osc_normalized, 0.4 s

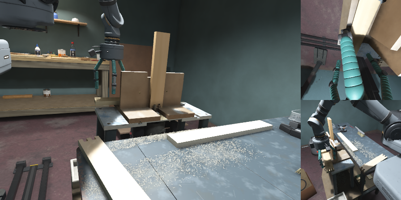R 471 346 80, 0 0 -100, 83 -55 0, 118. Camera 284 -440 265, 43 86 -27, 90 -42 8

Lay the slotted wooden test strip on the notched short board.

[-0.002, 0.006, -0.040, 0.000, 0.000, 0.000, -0.84]
